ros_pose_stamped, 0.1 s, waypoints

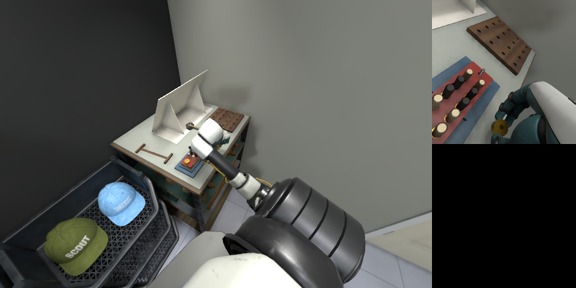R 399 -436 70, 0 0 -100, 37 -93 0, 17, tips 16 31 124, 24 64 125, 6 62 124, -9 40 59, -21 40 53. Base. Head -46 45. Camera 63 -72 603, 48 -50 -72, -72 -70 1
pose: {position: {x: 0.3995, y: -0.4364, z: 0.0698}, orientation: {x: 0.982, y: 0.189, z: 0.002, w: 0.002}}
gripper: {position: 0.0169}
thumb: {thumb_x: 0.0155, thumb_y: 0.0310, thumb_z: 0.1238}
index: {index_x: 0.0237, index_y: 0.0635, index_z: 0.1249}
middle: {middle_x: 0.0055, middle_y: 0.0623, middle_z: 0.1245}
ring: {ring_x: -0.0094, ring_y: 0.0399, ring_z: 0.0586}
little: {little_x: -0.0211, little_y: 0.0399, little_z: 0.0529}
base: {forward: 0.0000, left: 0.0000, turn_left: 0.000}
head: {pan: -0.800, tilt: 0.779}

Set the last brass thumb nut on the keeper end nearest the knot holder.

pose: {position: {x: 0.4054, y: -0.4422, z: 0.0938}, orientation: {x: 0.966, y: 0.259, z: -0.003, w: 0.004}}
gripper: {position: 0.0028}
thumb: {thumb_x: 0.0164, thumb_y: 0.0431, thumb_z: 0.1201}
index: {index_x: 0.0226, index_y: 0.0574, index_z: 0.1230}
middle: {middle_x: 0.0054, middle_y: 0.0567, middle_z: 0.1221}
ring: {ring_x: -0.0100, ring_y: 0.0405, ring_z: 0.0575}
little: {little_x: -0.0210, little_y: 0.0409, little_z: 0.0511}
base: {forward: 0.0000, left: -0.0001, turn_left: 0.000}
head: {pan: -0.783, tilt: 0.781}
